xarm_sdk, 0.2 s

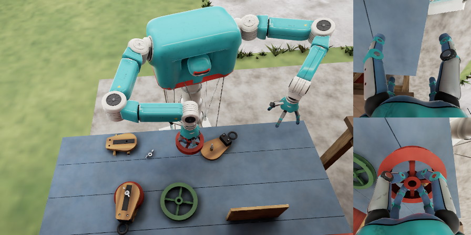R 427 -149 956, 0 0 -100, -10 100 0, 26, tips 0 -20 122, 20 0 122, 0 20 123, -19 0 123. L 417 340 928, -1 -1 -100, -79 -61 1, 126, tips 0 72 123, 72 0 123, 0 -72 123, -72 0 123. Base. Camera 975 -325 1944, -57 13 -81, 28 96 -4
right.set_servo_cartesian([426.9, -148.7, 956.2, 179.9, -0.2, -174.4])
right.set_gripper_position(175)
right.move_thumb(0.0, -19.8, 122.2)
right.move_index(20.2, 0.0, 122.4)
right.move_middle(0.0, 19.5, 122.7)
right.move_ring(-19.3, 0.0, 122.6)
left.set_servo_cartesian([416.7, 339.7, 928.1, 179.4, 0.0, -52.4])
left.set_gripper_position(850)
left.move_thumb(0.0, 72.4, 123.4)
left.move_index(72.2, 0.0, 123.4)
left.move_middle(0.0, -72.2, 123.4)
left.move_ring(-72.3, 0.0, 123.4)
base.move(0.0, 0.0, 0.0)

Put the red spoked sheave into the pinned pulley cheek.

right.set_servo_cartesian([432.8, -117.8, 961.8, 179.9, -0.3, -197.4])
right.set_gripper_position(74)
right.move_thumb(0.0, 7.1, 104.0)
right.move_index(-17.8, 0.0, 93.4)
right.move_middle(0.0, -18.8, 91.5)
right.move_ring(18.7, 0.0, 92.6)
left.set_servo_cartesian([416.4, 339.6, 927.7, 179.4, 0.0, -52.4])
left.move_index(72.1, 0.0, 123.5)
left.move_middle(0.0, -72.1, 123.5)
left.move_ring(-72.4, 0.0, 123.3)
